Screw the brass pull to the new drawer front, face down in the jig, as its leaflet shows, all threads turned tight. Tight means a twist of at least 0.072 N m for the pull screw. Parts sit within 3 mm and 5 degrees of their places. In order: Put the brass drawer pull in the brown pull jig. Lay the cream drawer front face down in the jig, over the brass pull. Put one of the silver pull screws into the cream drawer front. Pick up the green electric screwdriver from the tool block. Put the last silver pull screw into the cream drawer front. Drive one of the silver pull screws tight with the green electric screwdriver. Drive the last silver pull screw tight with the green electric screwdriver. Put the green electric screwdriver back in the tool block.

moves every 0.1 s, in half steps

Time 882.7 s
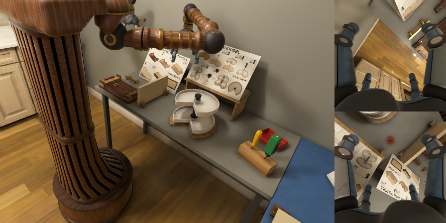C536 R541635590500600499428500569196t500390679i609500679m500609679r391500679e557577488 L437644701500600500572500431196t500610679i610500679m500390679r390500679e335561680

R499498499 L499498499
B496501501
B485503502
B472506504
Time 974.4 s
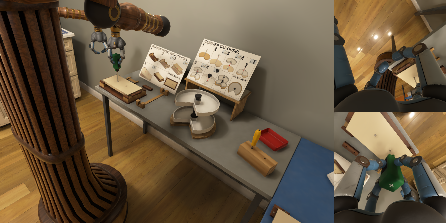C536 R422665619500600501422499563035t500472678i530498679m505527678r475504677e498580546 L377676677500600500565500576020t500520663i646500657m500481663r354500657e296585613

R501504494502450499500t501521489i465509480m488469481r525490485
R502500496502440499500e499486506
R502496496500450500500t501521489m496469482r529494483
R502494496500460500500t501521489i471501483m502469482r531498482
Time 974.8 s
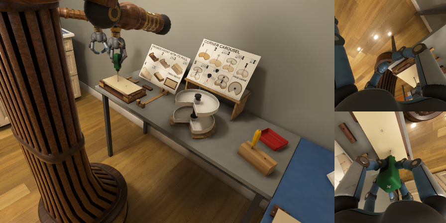C536 R423665618500600501404499528035t500472678i524506677m492527678r470496679e498577546 L377676677500600500565500576020t500520663i646500657m500481663r354500657e296585613

R499494496501466502500t501521489i474498484m507469482r533501482
R499494496501472502500
R499494496500474500500i473497484m507469482r533502482
R501490497500480500500e493488507
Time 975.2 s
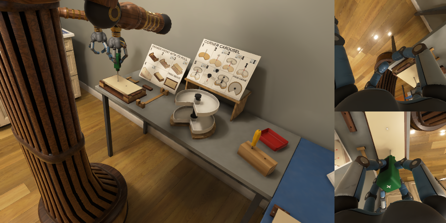C536 R423664618499600502400499505035t500472678i525504678m494527678r470497679e499577546 L377676677500600500565500576020t500520663i646500657m500481663r354500657e295585613

R501488497500488500500i473497484r533503481
R502488496
Ri472497483m506469482
hold
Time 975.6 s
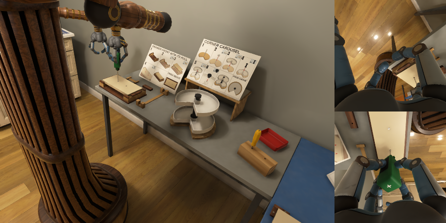C536 R423663618499600501400499499035t500472678i526503678m496527678r471498678e499575546 L377676677500600500565500576020t500520663i646500657m500481663r354500657e296585613

R501496497
hold
R501492497i470497482r532502481
R501484497
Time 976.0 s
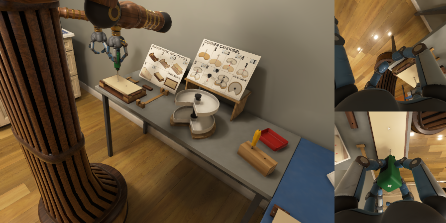C536 R423662618499600501400499499035t500472678i526502678m497527678r472499678e499575546 L377676677500600500565500576020t500520663i646500657m500481663r354500657e295585613

R509472489500502500500
R523464477500508500500
R545464460500520500500
R565468439500530500500t500522488i470497482m504469482r532503481e567490457
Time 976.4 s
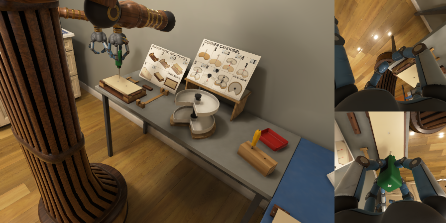C536 R428656614499600502400499507035t500472678i527502678m497527678r472499678e506572543 L377676677500600500565500576020t500520663i646500657m500481663r354500657e296585613

R583472427498534501500e580490443
R592474421497538499500e582496432
R592476418497540499500e581498423
R590476419497540499500e576496420
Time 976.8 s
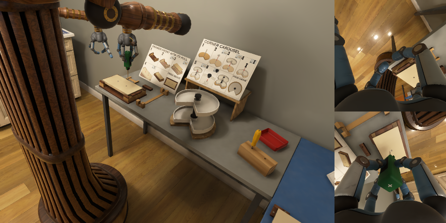C536 R447651598500600502406499535036t500472678i527501679m499527678r472500678e525571527 L377676677500600500565500576020t500520663i646500657m500481663r354500657e295585613

R592478418497540499500e569496417
R592478418496538501500e566498409
R592476418496532501500r530502482e563492404
R592472418497524499500e556484404
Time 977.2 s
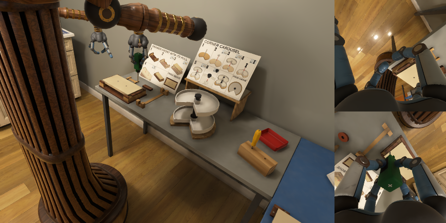C536 R467646580500600501420499559035t500472678i527501679m499527678r473500678e541570505 L377676677500600500565500576020t500520663i646500657m500481663r354500657e295585613

R593470420497514499500e553478399
R593468420497506499500e548476393
R590466419e541476390
R590464419e535472387
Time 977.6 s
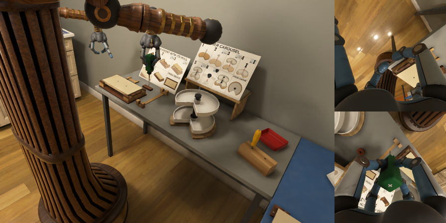C536 R487639563500600501424499565035t500472678i527501679m499527678r473500678e552565480 L377676677500600500565500576020t500520663i646500657m500481663r354500657e295585613

R592464421e528472384
R592464421e519472386
R592466421e512470386
R592466421e505468386
